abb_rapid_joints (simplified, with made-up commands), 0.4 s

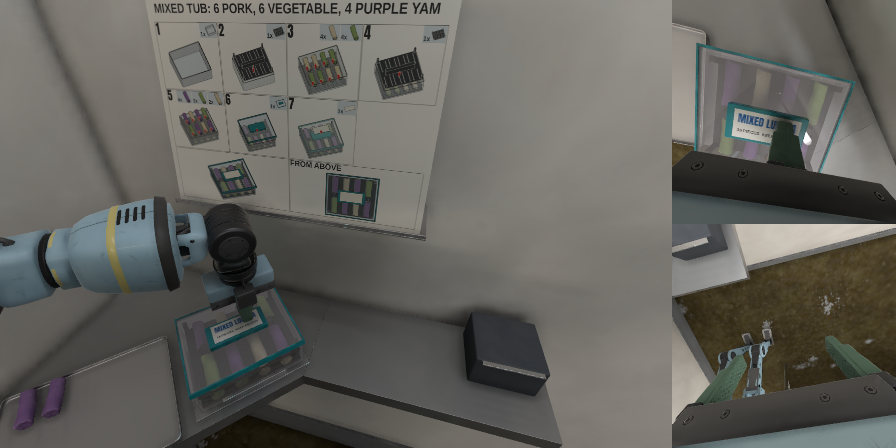R joints 9 113 9 134 105 -72 46, 327 -362 1023, 0 0 -100, 0 -100 0, 110. L joints 100 50 -90 100 76 -85 95, 509 285 898, 6 8 -100, 69 -72 -1, 0. Torso joints 453. Base. Head 14 35. Camera 170 21 1386, 80 20 -57, 24 -97 0
T_ROB_R: MoveAbsJ [9.4,113.3,9.4,134.5,104.7,-72.1,46.5], v10, fine, tool0;
T_ROB_R: g_MoveTo 110.0;
T_ROB_L: MoveAbsJ [99.9,49.5,-89.5,99.9,76.1,-84.8,95.3], v10, fine, tool0;
T_ROB_L: g_MoveTo 0.0;
Set_torso [452.9];
Set_base [0.0,0.0,0.0];
Set_head [13.9,35.0];

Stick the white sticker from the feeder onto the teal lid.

T_ROB_R: MoveAbsJ [9.6,113.3,9.4,134.5,104.8,-72.1,46.5], v10, fine, tool0;
T_ROB_L: MoveAbsJ [100.3,49.0,-89.0,99.6,76.3,-85.2,95.4], v30, fine, tool0;
Set_base [0.1,-0.1,0.0];
